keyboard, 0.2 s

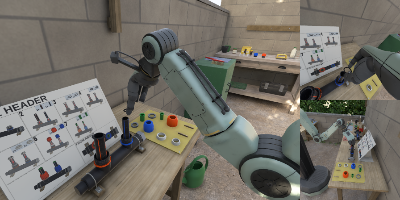R -68 264 488, -28 96 -8, -8 6 100, 11, tips 20 36 149, 20 79 150, 8 52 87, -13 49 78. Base. Camera 475, 1 43 90, 100 -2 0

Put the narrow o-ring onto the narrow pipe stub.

> a5 f5 k5 x2
